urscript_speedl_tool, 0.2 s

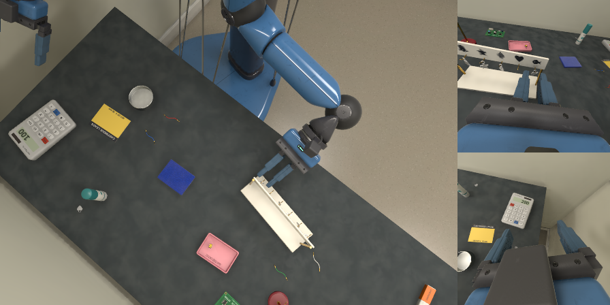R -469 659 364, -40 69 -60, -91 -21 36, 94. L 94 755 88, -70 42 -58, -64 0 77, 21. Base. Camera 832, 0 98 19, 100 0 0

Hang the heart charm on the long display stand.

speedl(in_tool([0.000, 0.000, 0.000, 0.00, 0.00, 0.00]), a=5) # right
rq_move(0) # right
speedl(in_tool([0.000, 0.000, 0.000, 0.00, 0.00, 0.00]), a=5) # left
rq_move(198) # left
set_base([0.000, 0.000, 0.00])
